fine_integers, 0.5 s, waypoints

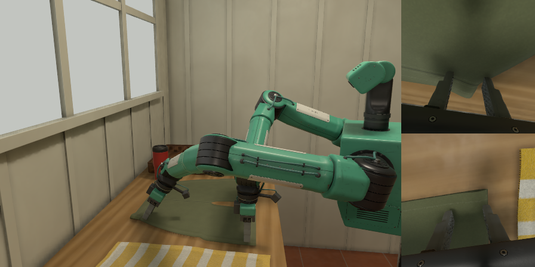R 412 203 27, 0 0 -100, -28 96 0, 42. L 808 203 26, 48 13 -86, -27 96 0, 42. Base. Camera 124 1153 585, 42 -88 -21, -90 -43 -1
41178,20271,2727,-4512,31084,2,4243,80772,20308,2600,-3596,25941,923,4195,0,0,0

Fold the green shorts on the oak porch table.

41144,20268,2186,-4510,31088,6,4243,80772,20313,2597,-3597,25944,924,4195,0,5,1
